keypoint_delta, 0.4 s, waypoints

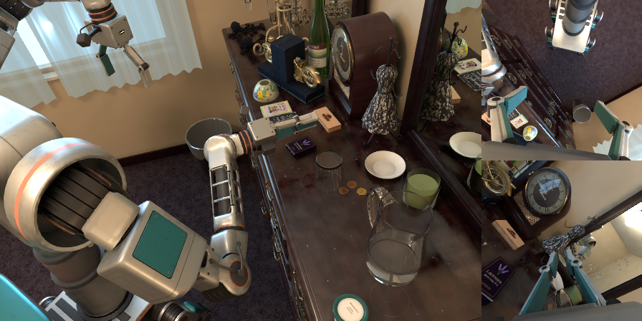R 94 699 836, 94 2 33, 14 -93 -34, 21. L -387 537 899, 0 100 0, -82 0 57, 144. Camera 1705, -10 70 71, 99 15 0

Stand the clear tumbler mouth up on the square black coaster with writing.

R515505455470536568521469448 L500500500
